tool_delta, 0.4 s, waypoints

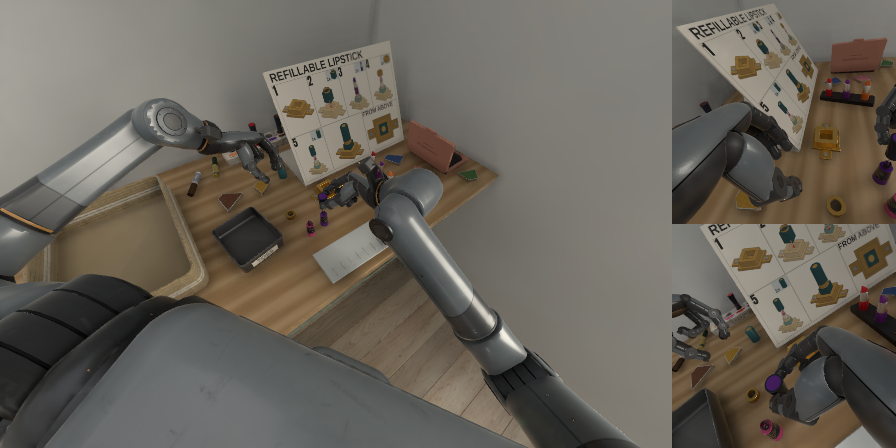R -23 398 359, -81 59 -4, 11 21 97, 7, tips 16 30 124, 25 62 124, 6 45 64, -13 42 57. L -164 375 434, 42 90 -13, -37 3 -93, 33, tips 17 -22 124, 26 -72 124, 6 -72 125, -13 -40 67. Base. Head 22 54. Camera 491, 0 81 59, 100 0 0

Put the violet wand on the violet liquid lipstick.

R493502506500500500493t501505499i500495498m500500500r500500500 L500500500500500500499t500500500i500500501m500500500r500501500 B500500500 E500500
